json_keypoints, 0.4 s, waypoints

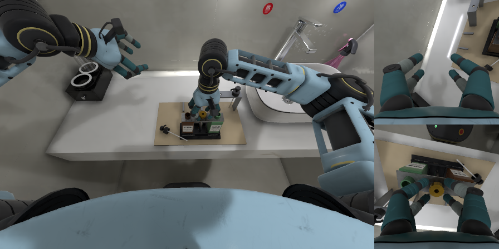R 401 -67 164, 0 -1 -100, -17 98 0, 27, tips 19 -22 131, 19 21 131, -19 21 131, -19 -22 131. L 502 154 327, 62 -44 -64, -78 -31 -54, 51, tips 19 34 131, 19 -34 131, -19 -34 131, -19 34 131. Camera 121 0 564, 50 -1 -86, -2 -100 0
{"right": {"points": [402.0, -66.3, 284.5, 405.5, -89.9, 164.6, 397.4, -43.9, 164.3], "thumb": [18.9, -21.6, 130.9], "index": [18.6, 21.3, 130.9], "middle": [-18.6, 21.4, 130.9], "ring": [-18.6, -21.6, 130.8]}, "left": {"points": [426.9, 207.0, 404.4, 473.8, 142.9, 307.7, 529.3, 164.7, 346.3], "thumb": [18.7, 33.7, 131.0], "index": [18.6, -33.6, 131.1], "middle": [-18.6, -34.0, 131.0], "ring": [-18.6, 34.1, 131.2]}}

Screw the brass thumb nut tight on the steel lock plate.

{"right": {"points": [401.2, -65.5, 294.0, 422.6, -75.6, 174.1, 380.0, -57.0, 173.9], "index": [18.6, 21.6, 130.8], "middle": [-18.6, 20.7, 130.9], "ring": [-18.6, -21.1, 130.8]}, "left": {"points": [426.7, 207.1, 404.4, 473.6, 142.9, 307.6, 529.4, 164.9, 346.4], "thumb": [18.7, 33.9, 131.0], "index": [18.6, -33.2, 131.3], "middle": [-18.6, -33.5, 131.2], "ring": [-18.6, 33.3, 130.6]}}
